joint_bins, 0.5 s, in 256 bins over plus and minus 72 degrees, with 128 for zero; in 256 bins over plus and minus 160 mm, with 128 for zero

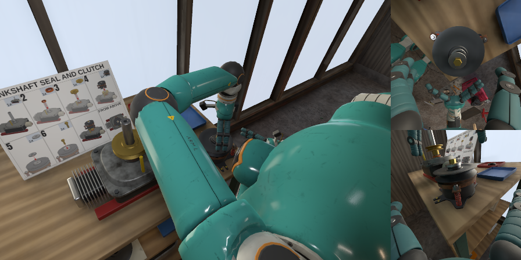R joints -19 70 -35 117 -142 -34 -87, 273 -246 49, 74 66 -10, 65 -75 -11, 126, tips 0 -102 126, 12 102 129, -12 103 129. L joints 104 6 -82 78 -86 81 43, 353 -171 140, -1 -1 -100, 66 -75 0, 126, tips 0 84 140, 12 -83 141, -12 -83 141. Torso joints 479. Base. Camera 72 326 708, 44 -55 -71, -74 -67 7

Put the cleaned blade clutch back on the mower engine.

140 116 125 125 128 141 125 255 128 143 140 128 114 137 128 113 137 123 125 124 121 125 125 122 255 128 128 128 128 128 128 128 128 128 128 128 128 128
